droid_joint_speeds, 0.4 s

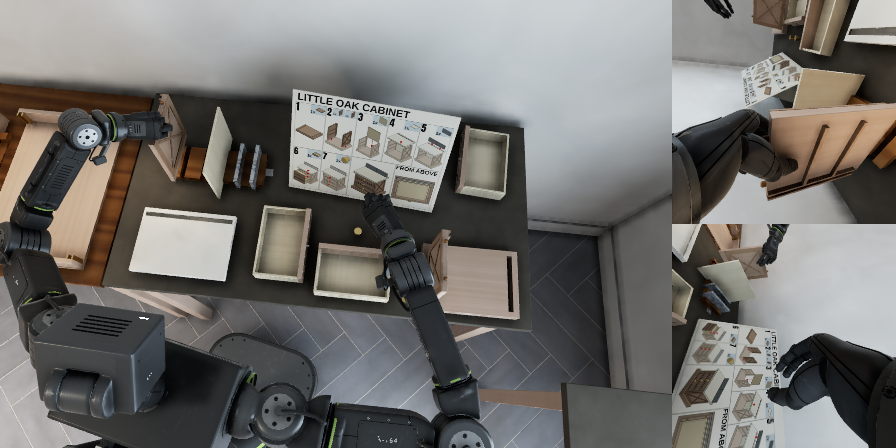R joints 78 85 -70 123 -94 28 147, 522 -268 1187, 71 0 -71, 35 87 35, 21, tips 13 22 105, 19 56 105, 5 56 105, -9 34 56, -18 33 50. L joints 43 57 -24 98 82 -65 -71, 592 312 1108, 63 13 -77, -20 98 0, 7, tips 13 -28 104, 20 -47 106, 6 -48 105, -8 -33 50, -18 -33 46. Torso joints 788. Base. Camera 152 -279 2087, 32 9 -94, 30 -95 1

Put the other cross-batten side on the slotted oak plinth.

[0.00, 0.00, 0.00, 0.00, 0.00, 0.00, 0.00, 0.74, 0.000, 0.000, 0.000, 0.000, 0.000, 0.000, 0.000, 0.000, 0.000, 0.000, 0.000, 0.000, 0.000, 0.000, 0.000, 0.73, 0.05, -0.46, 0.25, 0.00, -0.20, 0.66, 1.00, 0.000, 0.000, 0.000, 0.000, 0.000, 0.000, 0.000, 0.000, 0.000, 0.000, 0.000, -0.004, -0.001, -0.003, -0.003, -0.001, 0.000, 0.000, 0.000]
